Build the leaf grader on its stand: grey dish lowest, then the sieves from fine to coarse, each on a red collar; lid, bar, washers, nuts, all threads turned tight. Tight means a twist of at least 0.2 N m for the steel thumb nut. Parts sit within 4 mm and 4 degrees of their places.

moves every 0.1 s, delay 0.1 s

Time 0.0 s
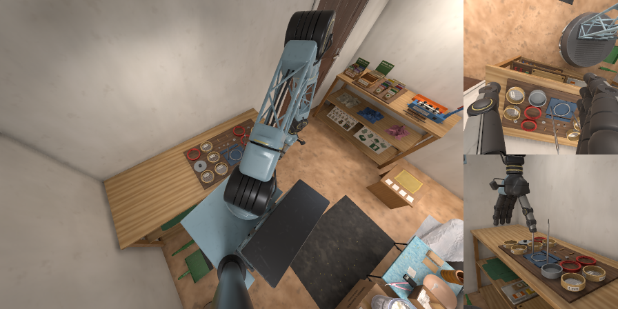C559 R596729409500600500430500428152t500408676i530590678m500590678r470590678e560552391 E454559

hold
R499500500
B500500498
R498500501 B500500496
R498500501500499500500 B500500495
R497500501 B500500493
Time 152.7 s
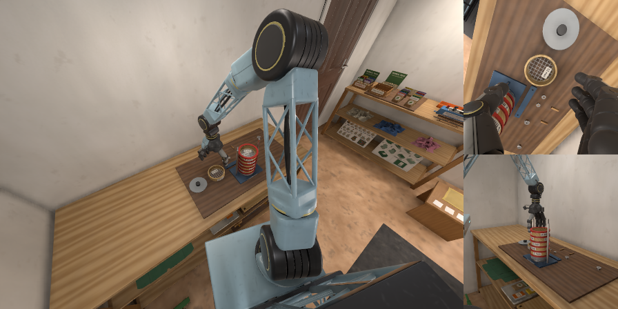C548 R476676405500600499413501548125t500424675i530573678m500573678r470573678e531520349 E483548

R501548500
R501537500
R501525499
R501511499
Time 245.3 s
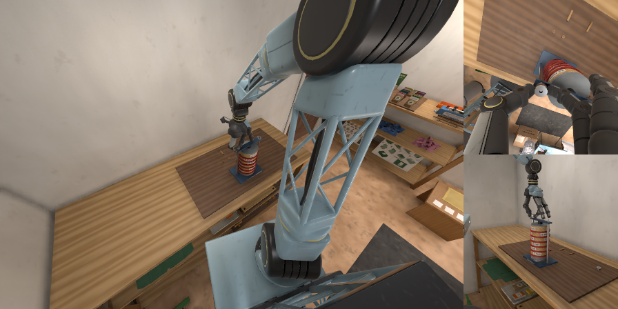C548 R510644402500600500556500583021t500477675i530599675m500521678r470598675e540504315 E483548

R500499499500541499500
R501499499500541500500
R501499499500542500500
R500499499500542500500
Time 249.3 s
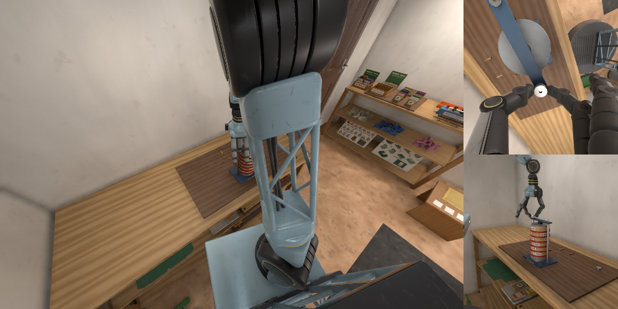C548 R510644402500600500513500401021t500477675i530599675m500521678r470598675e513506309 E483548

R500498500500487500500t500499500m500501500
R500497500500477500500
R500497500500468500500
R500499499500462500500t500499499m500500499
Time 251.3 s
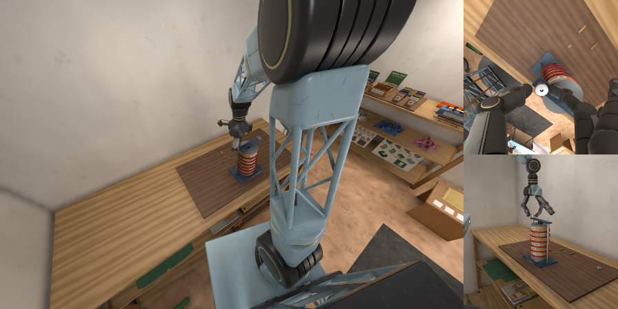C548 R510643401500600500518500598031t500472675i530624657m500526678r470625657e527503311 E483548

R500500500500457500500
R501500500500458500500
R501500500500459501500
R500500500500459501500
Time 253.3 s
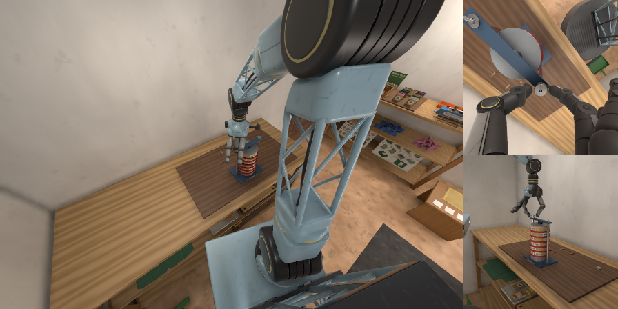C548 R510643402500600500489500401031t500472675i530625657m500526678r470625657e536503314 E483548

R500500500500492500500
R500500500500495500500
R500500500500495500500
R500500500500495500500
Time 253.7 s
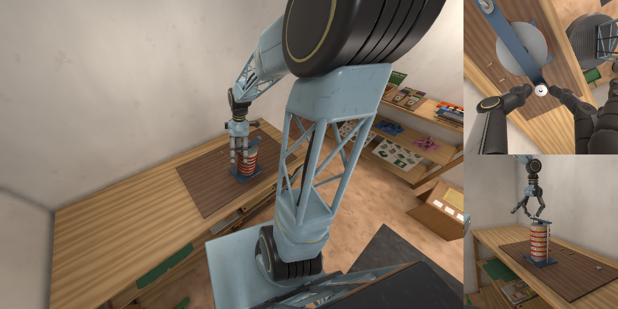C548 R510643402500600500504500400031t500472675i530625657m500526678r470625657e536503314 E483548

R500500499500494500500
R500500500500494500500
R500500500500495500500
R500500500500495500500
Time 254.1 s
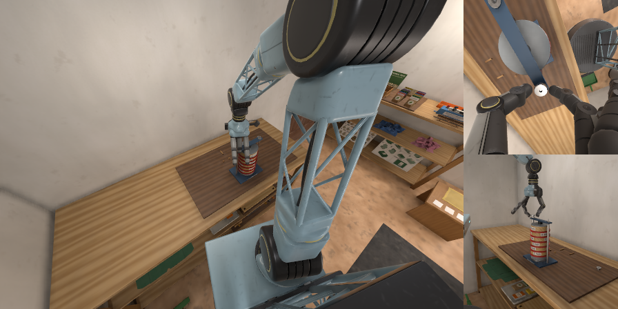C548 R510643402500600500512500401031t500472675i530625657m500526678r470625657e536503314 E483548

R500500500500494500500e506500502
R500500500500494500500e511500504
R501500500500495500500e514501504
R500501500500495500500e515501505
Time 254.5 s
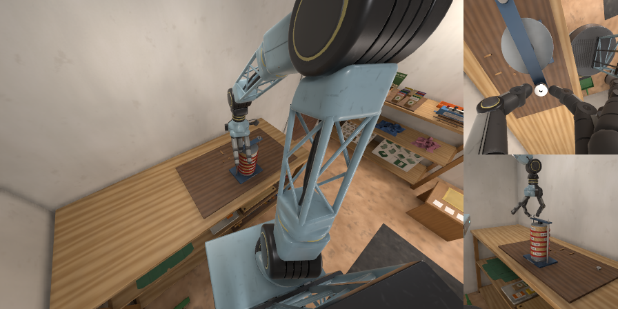C548 R509643402500600500521500402031t500472675i530625657m500526678r470625657e539504315 E483548

R500500500500494500500e516502505
R500500500500494500500e516502505
R500500499500495500500e516502505
R500500499500495501500e516502505
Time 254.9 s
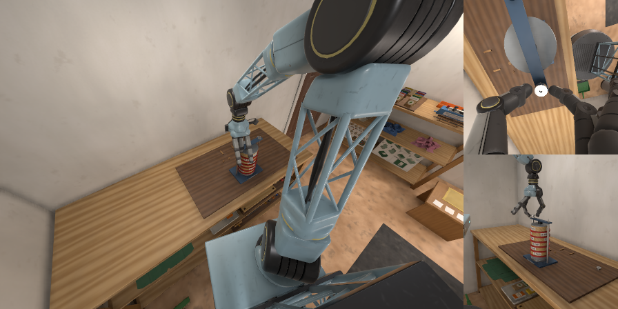C548 R509643402501600500529500404031t500472675i530625657m500526678r470625657e545504317 E483548

R500500500500494501500e516503505
R501500500500493500500e519504507
R500500500500492500500e523506509
R500501500499491500500e526507511
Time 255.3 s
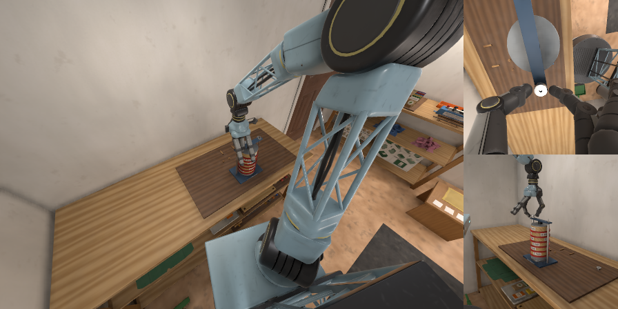C548 R510643402500600500538500408031t500472675i530625657m500526678r470625657e553505319 E483548

R500500500500490500500e528508511
R500500500500490500500e529509511
R501501500500490501500e528510512
R500501501500491501500e525510511
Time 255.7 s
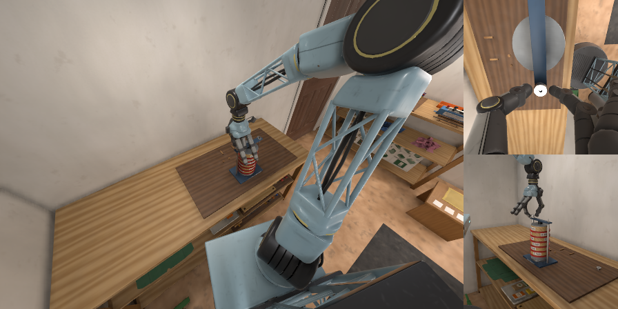C548 R509643402500600500552500414031t500472675i530625657m500526678r470625657e564509324 E483548

R500500500
hold
hold
hold
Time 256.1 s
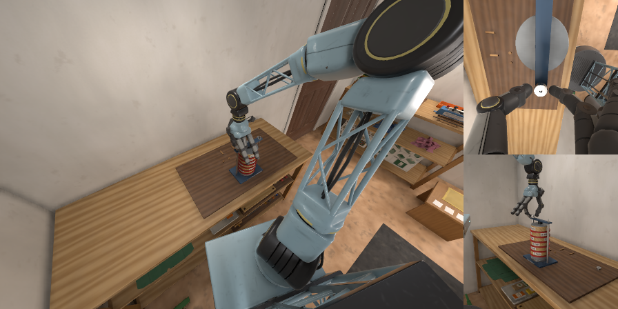C548 R510643402500600500557500418031t500472675i530625657m500526678r470625657e571511327 E483548

R500500500500503500500t500501500m500498500e504503502
R500500500500506500500t500504500m500495500e506503503
R500500500500507500500
R500500500500507500500t500504500m500495500
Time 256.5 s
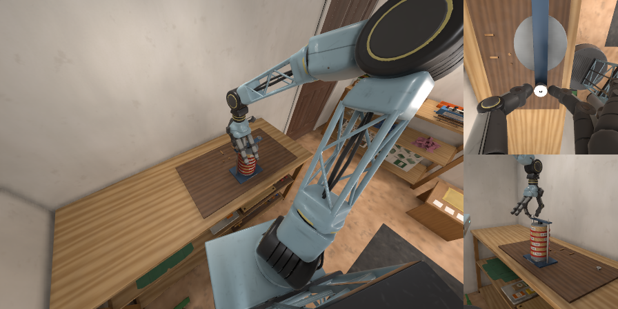C548 R510643402500600500553500415029t500472675i530625657m500525678r470625657e572512327 E483548

R500500500500507500500t500504501m500499500
R500500500500509500500t500501500m500497499
R500500500500513500500t500505498i500496504m500489496r500497502
R500500500500517500500t500509496i500493506m500482493r500493506
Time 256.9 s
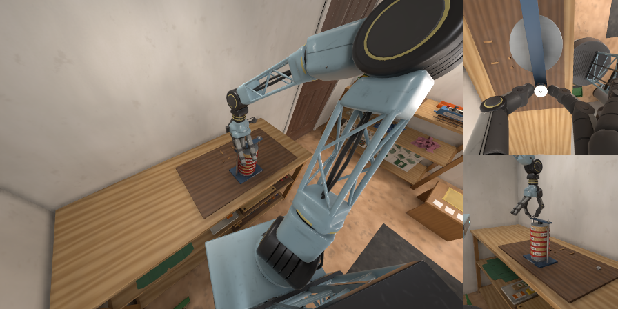C548 R509644402500600500541500409024t500475676i530625657m500523678r470625657e570511326 E483548

R500500500500525500500t500511496i500493506m500480493r500492506
R500499500500534500500t500511496i500492506r500492506
R500499500500541500500i500492506r500492506
R500499501500545500500t500511496i500492506r500492505
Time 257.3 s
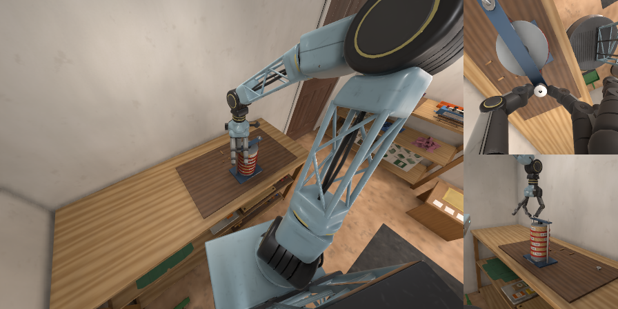C548 R510644402500600500499500400021t500476675i530616664m500520678r470615664e565509324 E483548

R501499501500546499500i500492505r500492505
R501499501500546499500i500492505r500492505
R501499500500546500500i500492505r500492505
R501499500500545500500i500492505r500492505
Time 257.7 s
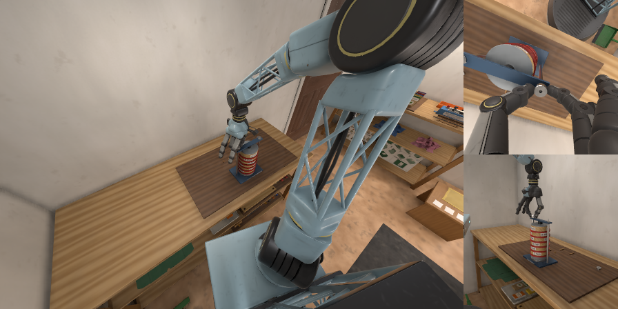C548 R510644402500600500435500424021t500476675i530607670m500521678r470606670e557506321 E483548

R501499500500545500500i500493504r500492504
R501499500500544499500
R501499500500543499500
R501500500500543500500i500498501r500497501
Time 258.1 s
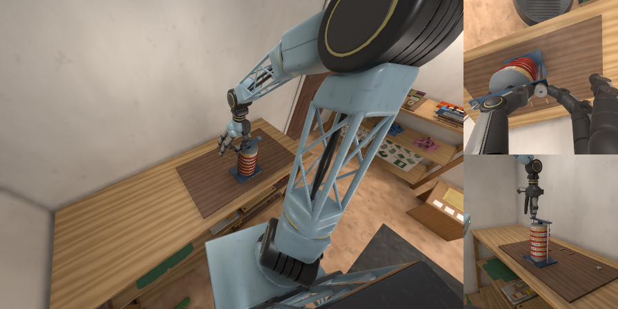C548 R510644402500600500403500474021t500477675i530599675m500521678r470598675e551505319 E483548

R502499499500544500500
R502499499500544499500
R501499499500543499500
R501499499500543500500
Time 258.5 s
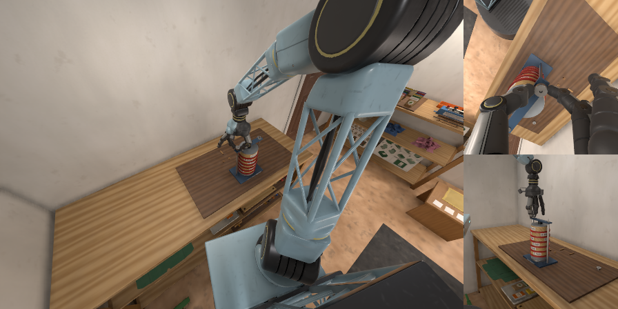C548 R510644402500600500411500546021t500477675i530598675m500521678r470595676e547504318 E483548

R501499499500543500500e497499498
R501499499500543500500
R501499499500543499500
R501499498500543499500
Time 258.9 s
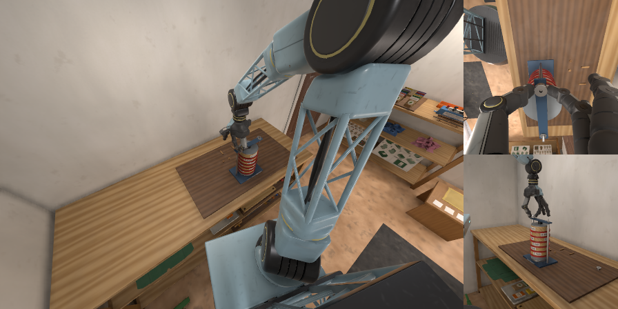C548 R510644402500600500458500591021t500477675i530598675m500521678r470595676e545504317 E483548

R501499499500542500500
R501499499500541500500
R500499499499541500500
R500499499499542500500
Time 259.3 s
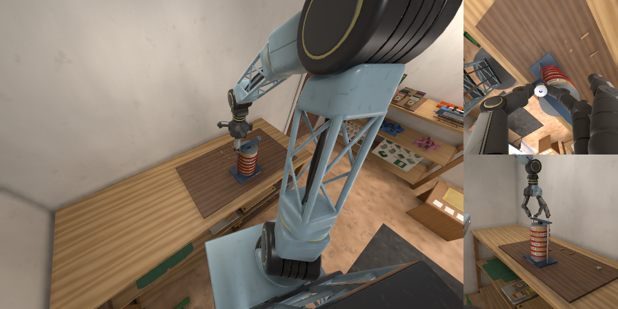C548 R510644402500600500520500598021t500477675i530598675m500521678r470595676e542504316 E483548

R500499499500542500500
R500499499500542500500
R500499499500542500500
R500499499500541499500
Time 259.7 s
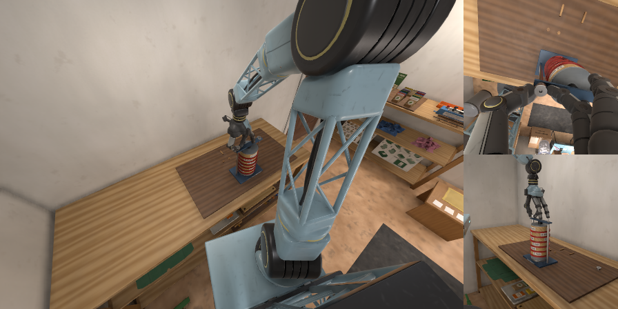C548 R510644402500600500575500567021t500477675i530598675m500521678r470595676e540504315 E483548

R500499499500541500500
R500499499500542500500
R500499499500542500500
R500499500500541500500e499500500
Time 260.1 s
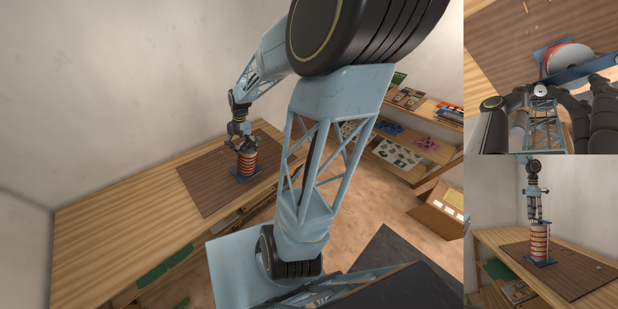C548 R510644402500600500600500510021t500476675i530598675m500521678r470595676e537504315 E483548

R500499500500541500500
R500499500500542500500
R499499500500542500500
R500499500500538500500
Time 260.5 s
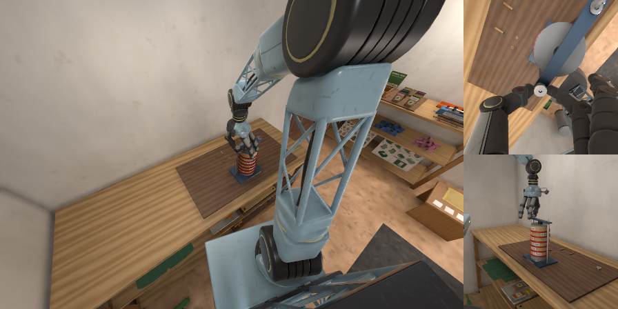C548 R510644402500600500586500449021t500476675i530598675m500520678r470595676e536503314 E483548

R500499500500526500500
R500499500500514500500
R500499500500508500500
R500499500500507500500
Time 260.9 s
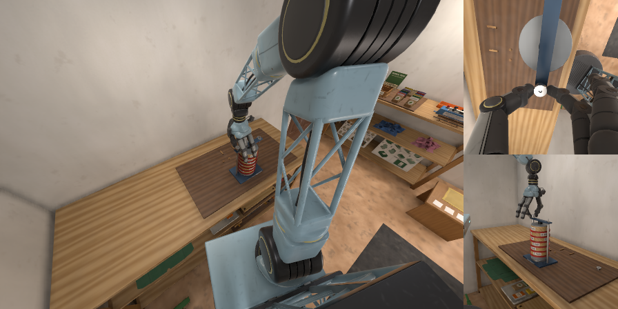C548 R510644402500600500563500423021t500476675i530598675m500520678r470595676e535504314 E483548

R500499500500507500500
R500499500500507500500
R500499500500507500500
R500499500500507500500
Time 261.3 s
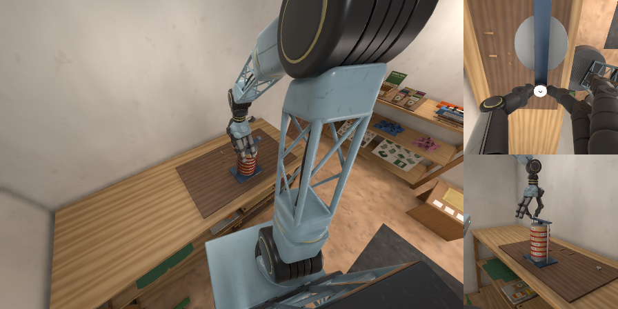C548 R510644402500600500555500416021t500476675i530598675m500520678r470595676e534504314 E483548

R500499500500507500500
R500499500500507500500
R500499500501507500500
R500499500501507500500
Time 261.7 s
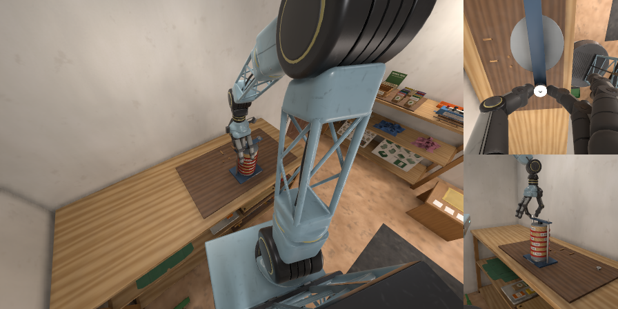C548 R510644402500600500545499411021t500476675i530598675m500520678r470595676e534504314 E483548

R500499500500508500500e495500498
R500499501500508500500e489501497
R500499500500506500500e486501496
R500499500500505500500e486500496
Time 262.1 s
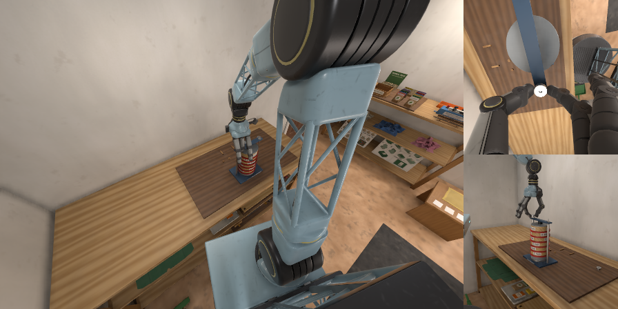C548 R510644402500600500535500406021t500476675i530598675m500520678r470595676e532503313 E483548

R500499500500505500500e486500496
R500499500500505500500e486501496
R500499500500505500500e485501496
R501498500500505500500e485501496
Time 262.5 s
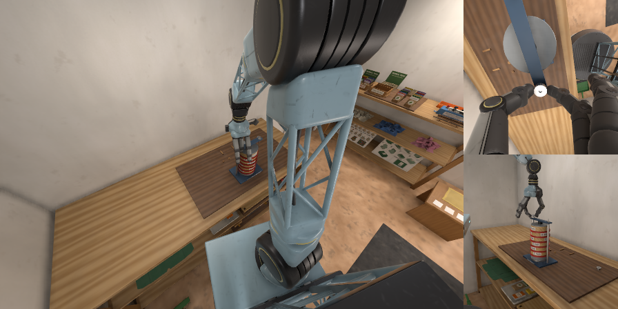C548 R510644402500600499528500404021t500476675i530598675m500520678r470595676e525504312 E483548

R500499500500505500500e486501496
R500499500500505499500e486502496
R501498500501505499500e486502496
R500499500501506500500e485502496
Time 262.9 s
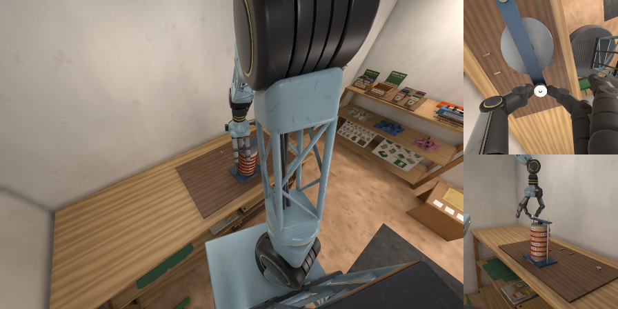C548 R510644402500600499521499402021t500476675i530598675m500520678r470595676e519505311 E483548

R500499500500506500500e486502497
R500498501500505500500e486503497
R500498501500503500500e490502497
Re496500498
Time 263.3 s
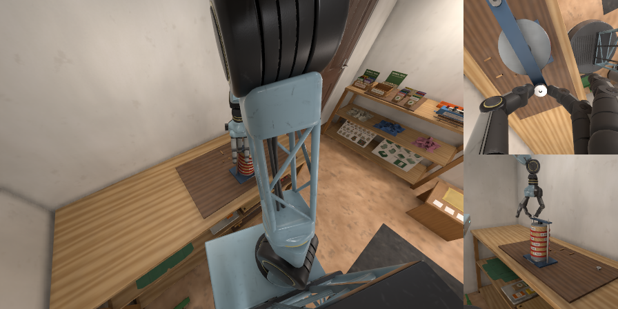C548 R510644402500600500513500401021t500476675i530598675m500520678r470595676e513506309 E483548

hold
hold
R500500500
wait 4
R500498500500493500500t500506498m500490496
